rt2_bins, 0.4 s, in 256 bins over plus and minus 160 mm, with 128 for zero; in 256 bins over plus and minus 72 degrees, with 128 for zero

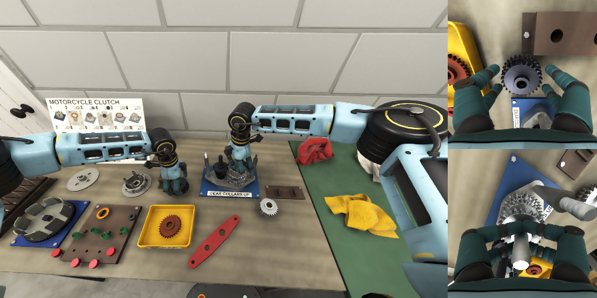R 496 -70 107, 0 0 -100, -90 -43 0, 0, tips 19 -5 106, 19 5 108, -19 9 108, -19 -11 108. L 468 166 47, 0 0 -100, 100 -8 0, 70, tips 19 43 131, 19 -43 131, -19 -43 131, -19 43 131. Base. Head -2 45. Camera 137 -3 561, 71 -3 -70, -4 -100 0

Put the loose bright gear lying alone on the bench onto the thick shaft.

0 128 128 122 128 129 118 254 128 128 128 128 128 128 128 128 128 128 128 128 128 128 128 128 128 128 93 128 128 128 128 128 128 128 128 128 128 128 128 128 128 128 128 128
